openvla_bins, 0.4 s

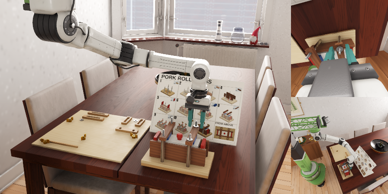R 209 111 1310, -2 94 33, 95 12 -30, 38. Base. Camera 694, 2 -94 -33

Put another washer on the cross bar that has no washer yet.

123 91 118 128 128 128 102 128 128 128
